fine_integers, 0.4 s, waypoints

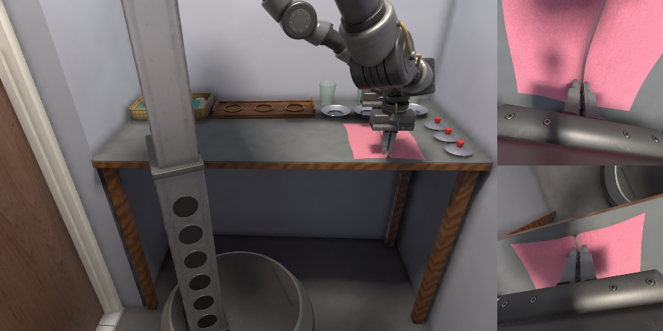R 492 -60 14, 0 0 -100, -90 43 0, 4. L 572 100 14, 0 0 -100, -90 43 0, 4. Base. Camera -156 -756 511, 25 81 -52, 94 -32 -5
49206,-6034,1410,-16724,26546,-21,384,57225,10048,1360,-16686,26579,-26,405,0,0,0

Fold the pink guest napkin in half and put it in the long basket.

49140,-5947,4488,-16394,26404,-774,0,57185,10129,4469,-16381,26461,-779,0,15,0,-2
